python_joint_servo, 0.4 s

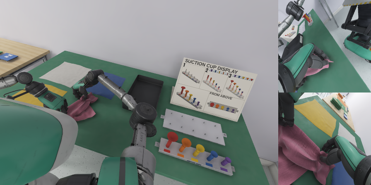R joints 92 18 -75 69 91 -61 -25, 615 51 17, 1 3 -100, 32 95 3, 23, tips 15 27 125, 21 65 126, 4 65 126, -13 66 121, -27 68 110. L joints 104 55 -88 107 122 -72 -61, 446 110 47, 1 0 -100, 31 95 0, 0, tips 14 -39 125, 22 -52 126, 4 -52 126, -13 -47 122, -28 -49 109. Torso joints 161. Base. Camera 23 -205 619, 74 -11 -67, -4 -99 11
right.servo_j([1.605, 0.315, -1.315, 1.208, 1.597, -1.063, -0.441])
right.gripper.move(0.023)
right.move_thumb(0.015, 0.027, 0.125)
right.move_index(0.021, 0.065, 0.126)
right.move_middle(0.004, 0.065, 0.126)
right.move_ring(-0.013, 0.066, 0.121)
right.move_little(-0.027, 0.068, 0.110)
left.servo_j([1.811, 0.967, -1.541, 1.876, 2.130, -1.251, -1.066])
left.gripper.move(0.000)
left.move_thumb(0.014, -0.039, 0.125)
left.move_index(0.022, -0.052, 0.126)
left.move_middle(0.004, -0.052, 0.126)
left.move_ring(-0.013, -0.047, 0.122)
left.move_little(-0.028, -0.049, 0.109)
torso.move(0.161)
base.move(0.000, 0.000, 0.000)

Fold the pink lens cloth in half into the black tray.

right.servo_j([1.606, 0.266, -1.315, 1.153, 1.592, -1.056, -0.451])
right.gripper.move(0.008)
right.move_thumb(0.015, 0.032, 0.124)
right.move_little(-0.028, 0.068, 0.109)
left.servo_j([1.810, 0.967, -1.541, 1.874, 2.131, -1.252, -1.069])
left.move_thumb(0.017, -0.061, 0.117)
left.move_index(0.020, -0.040, 0.121)
left.move_middle(0.005, -0.047, 0.123)
